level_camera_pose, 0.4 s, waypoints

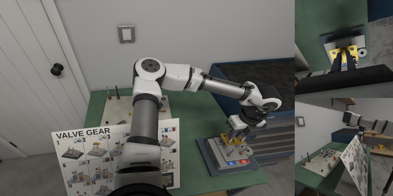R 360 525 310, 0 100 1, 99 -1 14, 15. Base. Camera 658, 0 70 71, 100 0 0
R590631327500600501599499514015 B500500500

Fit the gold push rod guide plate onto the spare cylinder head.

R590640327500600501599499514010
